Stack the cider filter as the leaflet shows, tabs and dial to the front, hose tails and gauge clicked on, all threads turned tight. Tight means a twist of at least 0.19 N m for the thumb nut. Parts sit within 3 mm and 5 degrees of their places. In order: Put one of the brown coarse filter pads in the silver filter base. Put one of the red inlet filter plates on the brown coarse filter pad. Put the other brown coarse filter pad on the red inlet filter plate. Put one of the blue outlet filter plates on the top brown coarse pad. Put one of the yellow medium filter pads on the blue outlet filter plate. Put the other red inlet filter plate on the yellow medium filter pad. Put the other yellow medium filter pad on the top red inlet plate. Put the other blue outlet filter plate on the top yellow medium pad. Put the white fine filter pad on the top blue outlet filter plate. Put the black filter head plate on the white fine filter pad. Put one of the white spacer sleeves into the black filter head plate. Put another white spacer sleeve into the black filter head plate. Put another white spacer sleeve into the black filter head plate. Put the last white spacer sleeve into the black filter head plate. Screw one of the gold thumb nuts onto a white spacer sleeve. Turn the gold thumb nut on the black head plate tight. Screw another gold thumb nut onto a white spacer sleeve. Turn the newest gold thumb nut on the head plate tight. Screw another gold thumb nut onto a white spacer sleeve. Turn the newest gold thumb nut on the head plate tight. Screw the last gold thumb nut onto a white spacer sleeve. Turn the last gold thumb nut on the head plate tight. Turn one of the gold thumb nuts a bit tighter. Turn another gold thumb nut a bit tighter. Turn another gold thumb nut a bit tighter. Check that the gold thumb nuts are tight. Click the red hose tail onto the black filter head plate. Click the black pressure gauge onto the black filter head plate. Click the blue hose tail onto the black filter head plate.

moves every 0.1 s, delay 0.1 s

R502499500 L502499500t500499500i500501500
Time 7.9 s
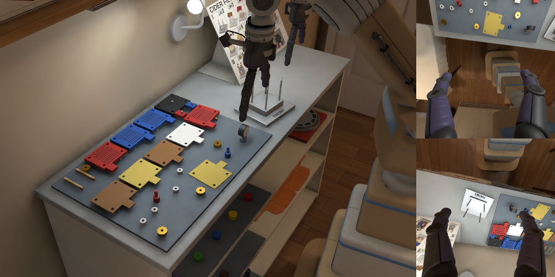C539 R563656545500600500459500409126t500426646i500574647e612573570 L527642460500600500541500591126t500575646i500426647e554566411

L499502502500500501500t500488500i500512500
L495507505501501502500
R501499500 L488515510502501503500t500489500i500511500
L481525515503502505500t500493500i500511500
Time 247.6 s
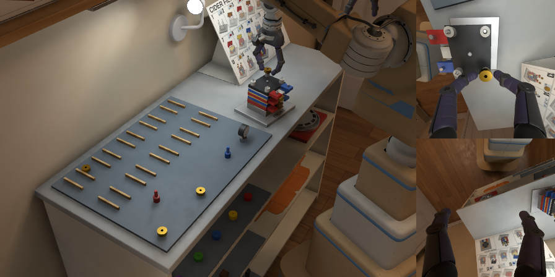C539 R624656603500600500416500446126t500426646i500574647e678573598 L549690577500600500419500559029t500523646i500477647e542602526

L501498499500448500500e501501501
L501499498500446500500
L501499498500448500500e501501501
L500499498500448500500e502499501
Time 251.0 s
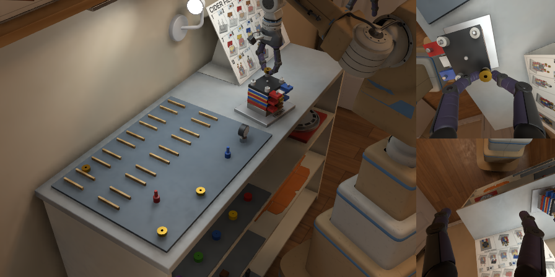C539 R624656603500600500416500446126t500426646i500574647e678573598 L549690577500600500451500587018t500517646i500483646e544596526

L501498498500553500500e502501502
L501498499500552500500e502502502
L501498499501551500500e502501502
L501498499501553500500e501501501
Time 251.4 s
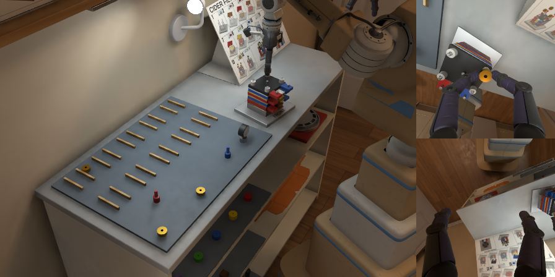C539 R624656603500600500416500446126t500426646i500574647e678573598 L549690577500600499526500597018t500518646i500483646e545596526

L501498499500553501500e502502502
L501498499500553501500e502502502
L501498499500553500500e502501502
L501497499500553500500
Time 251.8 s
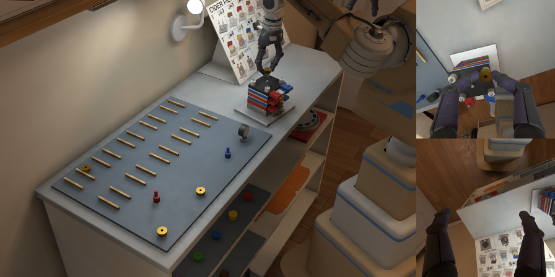C539 R624656603500600500416500446126t500426646i500574647e678573598 L549690577500600500587501550018t500517646i500483646e545596526

L501497499500553500500
L501498499500549500500
L501498499500531500500
hold
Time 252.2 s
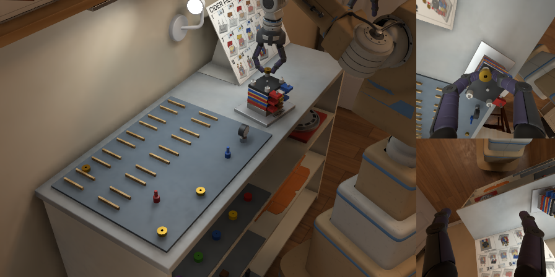C539 R624656603500600500416500446126t500426646i500574647e678573598 L549690577500600500595500470018t500517646i500483646e547593526

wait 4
L501497499
hold
hold
L501497499500501500500t500491497i500513496
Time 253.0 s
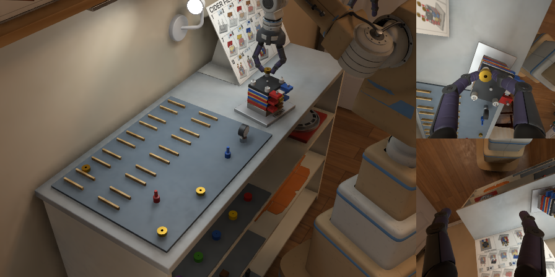C539 R624656603500600500416500446126t500426646i500574647e678573598 L549690577500600500594500467018t500517646i500483646e547593526

Lt500497499i500504499
L501498499500498500500t500501500i500499500
L501498499500492500500t500503500i500497500
L501498499500475500500t500504500i500496500
